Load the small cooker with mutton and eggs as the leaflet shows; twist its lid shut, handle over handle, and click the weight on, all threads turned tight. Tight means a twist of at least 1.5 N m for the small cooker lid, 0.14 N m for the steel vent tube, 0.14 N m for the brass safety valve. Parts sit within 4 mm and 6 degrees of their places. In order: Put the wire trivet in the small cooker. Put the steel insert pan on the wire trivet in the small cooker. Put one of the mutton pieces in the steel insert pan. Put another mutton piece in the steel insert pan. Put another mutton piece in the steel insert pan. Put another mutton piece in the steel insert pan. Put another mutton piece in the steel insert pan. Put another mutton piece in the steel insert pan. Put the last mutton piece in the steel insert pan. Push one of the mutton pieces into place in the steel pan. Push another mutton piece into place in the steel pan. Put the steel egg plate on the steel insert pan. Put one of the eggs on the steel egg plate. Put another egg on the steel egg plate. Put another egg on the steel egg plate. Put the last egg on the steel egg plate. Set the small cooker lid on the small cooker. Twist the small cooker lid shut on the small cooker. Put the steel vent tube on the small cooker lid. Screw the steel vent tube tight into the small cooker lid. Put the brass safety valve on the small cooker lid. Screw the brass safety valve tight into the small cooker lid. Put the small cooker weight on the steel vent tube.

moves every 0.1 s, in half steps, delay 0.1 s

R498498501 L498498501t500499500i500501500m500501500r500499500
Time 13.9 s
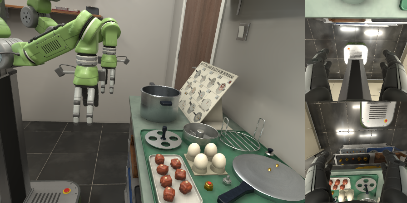C520 R456569399500600500486500599126t518426647i518574647m482574647r482426647e386532417 L457569476500600500514500401126t518574647i518426647m482426647r482574647e388522508

R506496504500494500500t500506500i500494500m500494500r500506500 L502496513t500494500i500506500m500506500r500494500
R519490511500482500500t500512500i500489500m500489500r500511500 L507490530501498497500t500488500i500512500m500512500r500488500
R537484519500470500500t500511500i500489500m500489500r500511500 L514484554501494497500t500489500i500512500m500512500r500488500
R551476525500460500500t500509499i500490499m500490499r500511499 L520478573500492496500t500491500i500511500m500511500r500489500
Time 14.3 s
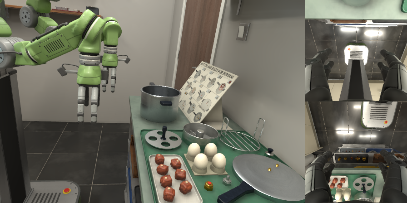C520 R460568401500600500475500597111t518437647i518564647m482563647r482436647e390531416 L459567482501600500516500401110t518563647i518437647m482437647r482563647e388521509

R562472529499452498500t500506500i500489500m500489500r500511500 L525474593500492496500t500494500i500511500m500511500r500489500e501500515
R567470531499448498500t500505500i500489500m500489500r500511500 L529470604502492495500t500495500i500511500m500511500r500489500e506502515
R570470531502446499500t500506500i500488500m500488500r500512500e537484497 L533468611504490494500t500495500i500511500m500511500r500489500e514502515
R570470531502444499500t500507500i500489500m500489500r500511500 L533466611504490494500t500493500i500511500m500511500r500489500
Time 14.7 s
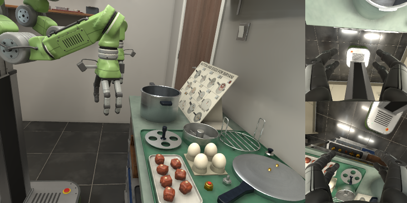C520 R474562407500600500443500582091t518444647i518551647m482551647r482450647e402525415 L465562502505600500522499402090t518556647i518450647m482450647r482550647e389521512

R567472531500446500500t500508500i500489500m500489500r500511500 L531468612504490494500t500492500i500511500m500511500r500489500
R563472526499452498500t500508500i500495500m500495500r500505500 L529466613504490494500t500491500i500512500m500512500r500488500
R549478522501460497500t500508500i500495500m500495500r500505500 L523472614504488494500t500491500i500512500m500512500r500488500
R536482517501470497500t500509500i500496500m500496500r500504500 L513474617504488494500t500491500i500512500m500512500r500488500
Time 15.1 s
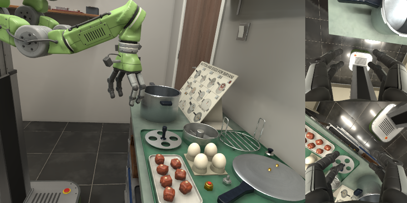C520 R487557412499600500418500558071t518454647i518542647m482542647r482459647e414519415 L472556525509600502529500404066t518545647i518463647m482463647r482537647e393518516

R522488511501482497500t500499500i500499500m500499500r500501500 L502480618504490494500t500492500i500505500m500505500r500495500
Rt500510499i500480497m500480497r500520497e505474502 L491484622504490494500t500490500i500505500m500505500r500495500
R498496501500498500500t500503500i500498500m500498500r500502500 L481490620505490493500t500488500
R496498500t500505500 L470494617505490493500t500494499i500511498m500511498r500489498
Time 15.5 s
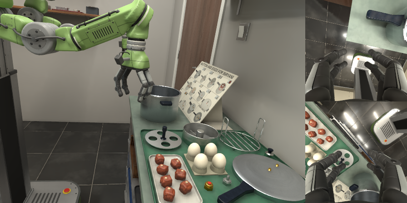C520 R490556414500600500414500551051t518462646i518530646m482530646r482471646e417517416 L471553550513599504536499407046t518533647i518471647m482471647r482529647e395517522

Rr500492501 L466498617504490494500t500482495i500528490m500528490r500472490
L466498617504488494500t500497499i500503499m500503499r500497499
L468500609504490494500t500501501i500491502m500491502r500509502
L471500596504492495500
